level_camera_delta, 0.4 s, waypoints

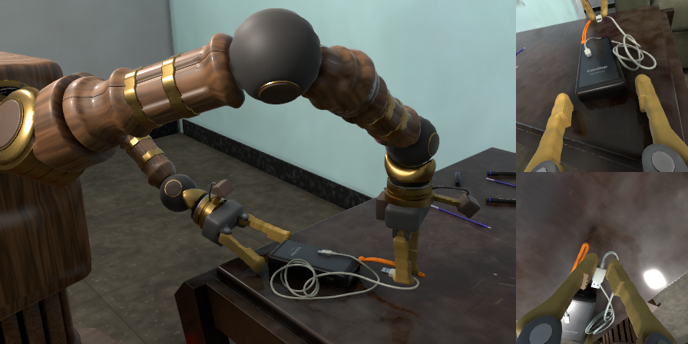R 215 461 731, 4 100 -1, -48 0 -88, 14. L 8 497 869, 82 35 -45, -48 0 -87, 88. Camera 518, -1 37 93, 100 3 0

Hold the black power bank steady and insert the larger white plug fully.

R483527519499501500486 L518501491500501499500
